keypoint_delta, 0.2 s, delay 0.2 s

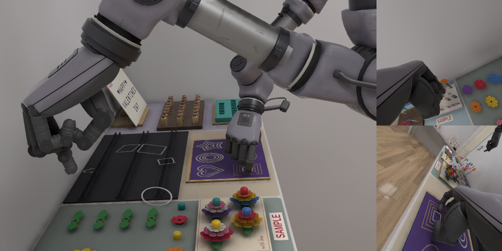R 106 499 1216, -17 99 -1, -23 -5 -97, 11, tips 15 27 109, 22 63 110, 5 44 67, -12 41 59, -27 38 55. L -148 217 575, 0 100 0, 99 0 12, 0, tips 21 -44 80, 20 -47 125, 5 -44 74, -11 -40 66, -27 -37 59. Base. Camera 500, -2 30 95, 100 7 0

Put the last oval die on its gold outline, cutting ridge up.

R500500500501500504499499496t500497500i500505500m500500506r500499505l500500505 Lt500500500i500500500m500500500r500500500l500500500 B500500500
